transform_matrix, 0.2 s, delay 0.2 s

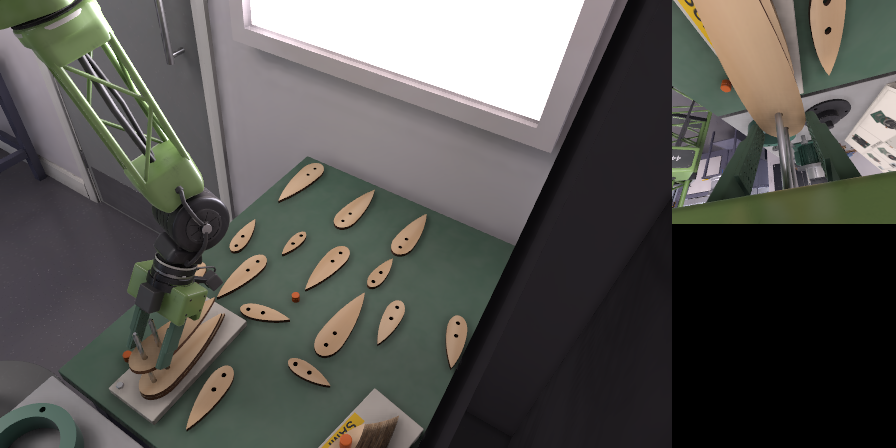R 600 -179 103, -36 -43 -83, 77 -64 0, 54. Camera 814 -639 827, 11 71 -70, 99 -11 4
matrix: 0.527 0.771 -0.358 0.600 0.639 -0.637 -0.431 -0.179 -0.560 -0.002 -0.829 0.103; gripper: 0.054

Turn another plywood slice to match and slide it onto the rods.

matrix: 0.405 0.775 -0.486 0.601 0.495 -0.633 -0.595 -0.178 -0.768 0.001 -0.640 0.074; gripper: 0.050
